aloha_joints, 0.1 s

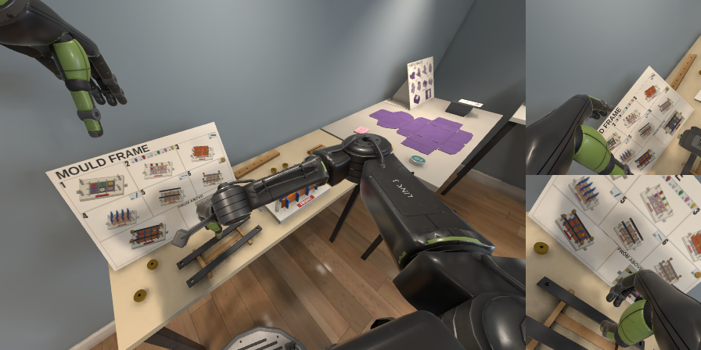R joints 86 23 -99 118 46 -72 78, 416 28 69, -1 0 -100, 90 44 -1, 29, tips 15 25 124, 24 69 125, 6 69 126, -10 40 66, -22 39 59. L joints 124 36 -77 100 90 -102 64, 443 128 424, 0 0 -100, -100 0 0, 96, tips 15 12 123, 21 -106 124, 4 -106 125, -13 -107 122, -28 -104 102. Torso joints 352. Base. Camera 102 -23 546, 70 -22 -68, -29 -96 0
[2.172, 0.630, -1.337, 1.749, 1.572, -1.783, 1.116, 1.00, 0.015, 0.012, 0.123, 0.021, -0.106, 0.124, 0.004, -0.106, 0.125, -0.013, -0.107, 0.122, -0.028, -0.104, 0.102, 1.502, 0.394, -1.721, 2.057, 0.801, -1.264, 1.367, 0.30, 0.015, 0.025, 0.124, 0.024, 0.069, 0.125, 0.006, 0.069, 0.126, -0.010, 0.040, 0.066, -0.022, 0.039, 0.059, 0.352, 0.000, 0.000, 0.000]

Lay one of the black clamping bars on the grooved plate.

[2.172, 0.630, -1.337, 1.749, 1.572, -1.783, 1.116, 1.00, 0.015, 0.012, 0.123, 0.021, -0.106, 0.124, 0.004, -0.106, 0.125, -0.013, -0.107, 0.122, -0.028, -0.104, 0.102, 1.473, 0.383, -1.739, 2.046, 0.759, -1.267, 1.385, 0.30, 0.015, 0.025, 0.124, 0.024, 0.069, 0.125, 0.006, 0.069, 0.126, -0.010, 0.040, 0.066, -0.021, 0.039, 0.059, 0.351, 0.000, 0.000, 0.000]
